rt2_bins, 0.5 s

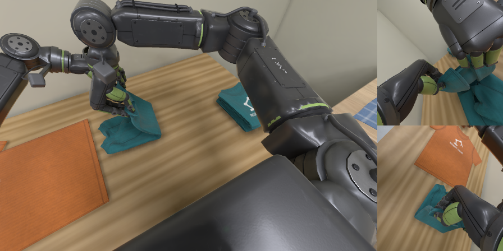R 419 -4 164, -3 -38 -93, 8 92 -38, 2, tips 15 30 124, 21 47 124, 4 47 126, -13 47 122, -28 49 109. L 551 -15 163, -4 -38 -92, 9 92 -38, 1, tips 15 -40 125, 23 -56 126, 3 -56 127, -12 -47 121, -28 -50 109. Base. Head -28 55. Camera 87 -34 498, 51 -27 -82, -47 -88 0

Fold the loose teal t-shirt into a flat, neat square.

0 130 146 109 97 130 128 255 128 128 128 128 128 128 128 128 128 128 128 128 128 128 128 130 145 107 105 130 128 255 128 128 128 128 128 128 128 128 128 128 128 128 128 128 128 128 128 128 128 128
